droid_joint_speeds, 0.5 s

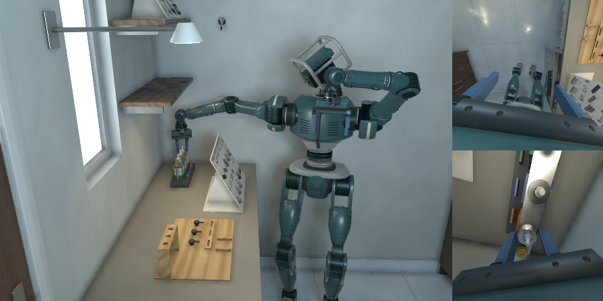R joints 91 123 -106 52 -81 77 -115, -32 -784 943, 0 0 -100, 68 -73 0, 43. L joints 134 22 -103 88 -50 97 -116, 411 68 1261, 0 0 -100, 0 -100 0, 110. Torso joints 447. Base. Camera 1857 160 1683, -89 -32 -34, -33 94 -1

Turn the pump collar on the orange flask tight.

[0.00, 0.00, 0.01, 0.00, 0.00, 0.00, -0.55, 0.75, 0.00, 0.00, 0.00, -0.01, 0.00, 0.00, 0.00, 0.00, -0.002, 0.000, 0.000, 0.000]
